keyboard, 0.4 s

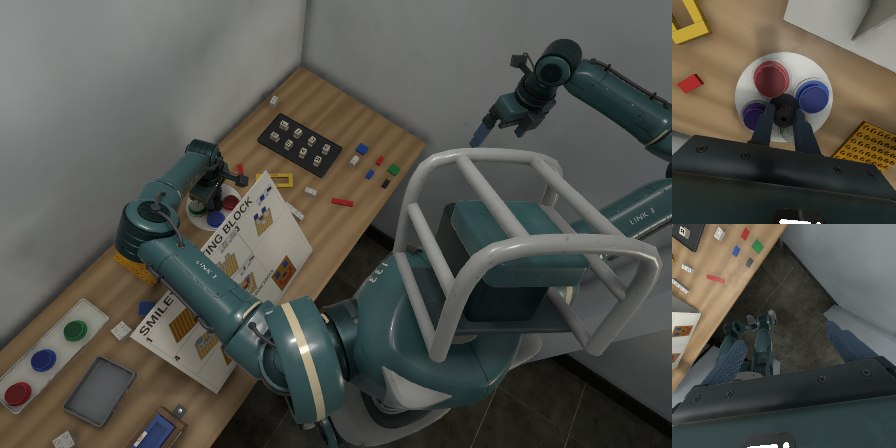R 458 679 564, 0 100 0, 93 0 37, 110. L -174 1021 542, 0 100 0, -39 0 -92, 26. Base. Camera 1061, 14 89 43, 99 -15 0

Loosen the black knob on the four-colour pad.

L> q46 x26
